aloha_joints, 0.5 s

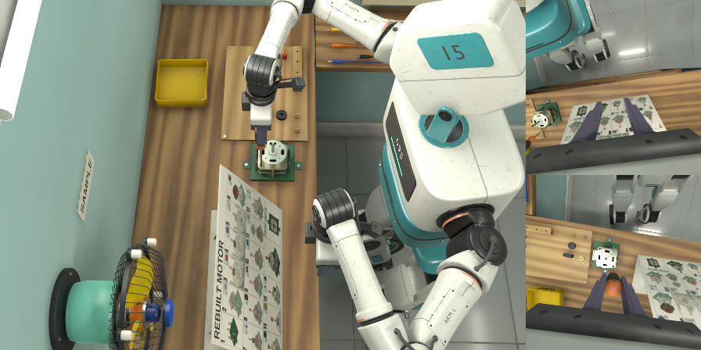R joints 98 46 -82 110 -80 101 -105, 416 -189 222, -1 0 -100, 16 99 0, 31. L joints 109 48 -79 121 -66 104 -111, 339 177 283, 0 0 -100, 16 99 0, 51. Torso joints 371. Base. Camera 526 628 1578, -6 -46 -89, -99 14 -1
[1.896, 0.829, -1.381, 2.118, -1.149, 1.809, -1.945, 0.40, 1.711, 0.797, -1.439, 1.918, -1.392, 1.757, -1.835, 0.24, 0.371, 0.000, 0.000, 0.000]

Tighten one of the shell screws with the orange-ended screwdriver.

[1.896, 0.829, -1.381, 2.117, -1.148, 1.810, -1.945, 0.40, 1.759, 0.782, -1.501, 1.904, -1.376, 1.722, -0.704, 0.17, 0.371, 0.000, 0.000, 0.000]
